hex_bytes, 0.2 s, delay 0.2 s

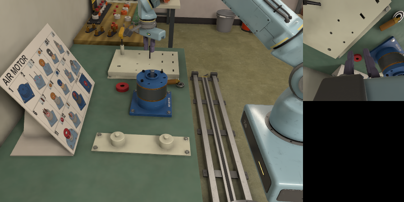R -9 460 1027, 0 100 0, 78 0 -63, 22. Base. Camera 574, 1 58 81, 100 -2 0

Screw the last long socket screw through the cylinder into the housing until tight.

9B47A184C81280F38FB29800800800
